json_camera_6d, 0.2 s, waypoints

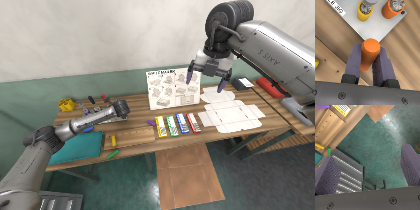R 161 -77 393, 0 65 76, 91 32 -27, 94. L -247 52 738, -38 20 90, 69 -60 42, 21. Camera 741, 0 -65 -76
{"right": {"position": [0.161, -0.077, 0.393], "rotation": [0.421, -0.692, 0.586, 0.907, 0.322, -0.272], "gripper": 0.094}, "left": {"position": [-0.247, 0.052, 0.738], "rotation": [-0.621, -0.779, -0.091, 0.686, -0.595, 0.419], "gripper": 0.021}}

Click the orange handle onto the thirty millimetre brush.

{"right": {"position": [0.161, -0.077, 0.393], "rotation": [0.422, -0.691, 0.586, 0.907, 0.322, -0.272], "gripper": 0.094}, "left": {"position": [-0.265, -0.009, 0.756], "rotation": [-0.464, -0.827, -0.316, 0.710, -0.561, 0.426], "gripper": 0.011}}
